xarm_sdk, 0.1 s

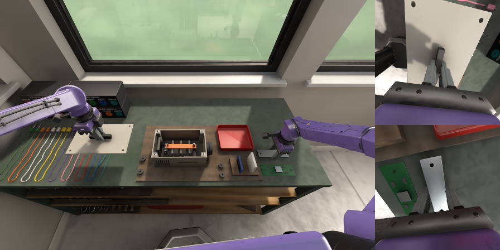R 465 -474 16, 0 0 -100, 100 -9 0, 39. L 537 319 180, 0 0 -100, 100 -9 0, 13. Base. Head -6 52. Camera 126 -8 727, 62 -6 -78, -10 -100 0
right.set_servo_cartesian([465.4, -474.1, 16.2, -179.8, -0.2, 84.6])
right.set_gripper_position(356)
left.set_servo_cartesian([537.3, 318.6, 179.9, 180.0, 0.0, 84.7])
left.set_gripper_position(121)
base.move(0.0, 0.0, 0.0)
head.move(-5.7, 51.5)

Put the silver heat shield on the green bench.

right.set_servo_cartesian([464.7, -473.9, 12.5, -179.9, -0.1, 84.5])
right.set_gripper_position(302)
left.set_servo_cartesian([537.1, 318.9, 180.4, 180.0, 0.0, 84.7])
left.set_gripper_position(67)
